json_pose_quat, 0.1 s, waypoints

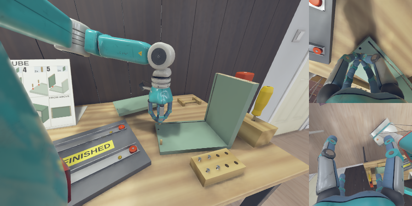R 305 -455 530, 0 0 -100, 0 100 0, 126, tips 0 -73 123, 72 0 123, 0 72 123, -72 0 123. L 383 289 69, -1 1 -100, 63 78 0, 2, tips 0 7 123, 7 0 123, 0 -8 123, -8 0 123. Base. Head 46 26. Camera 140 66 292, 63 65 -43, 72 -70 0
{"right": {"position": [0.305, -0.455, 0.530], "rotation": [0.000, 0.000, -1.000, 0.000], "gripper": 0.126, "thumb": [0.000, -0.073, 0.123], "index": [0.072, 0.000, 0.123], "middle": [0.000, 0.072, 0.123], "ring": [-0.072, 0.000, 0.123]}, "left": {"position": [0.383, 0.289, 0.069], "rotation": [0.005, -0.332, -0.943, -0.004], "gripper": 0.002, "thumb": [0.000, 0.007, 0.123], "index": [0.007, 0.000, 0.123], "middle": [0.000, -0.008, 0.123], "ring": [-0.008, 0.000, 0.123]}, "base": [0.000, 0.000, 0.000], "head": [0.799, 0.448]}

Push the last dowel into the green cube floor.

{"right": {"position": [0.305, -0.456, 0.529]}, "left": {"position": [0.382, 0.291, 0.068], "rotation": [0.006, -0.330, -0.944, -0.005], "gripper": 0.000, "thumb": [0.000, -0.004, 0.115], "index": [-0.011, 0.000, 0.111], "middle": [0.000, 0.010, 0.112], "ring": [0.010, 0.000, 0.111]}, "head": [0.784, 0.448]}
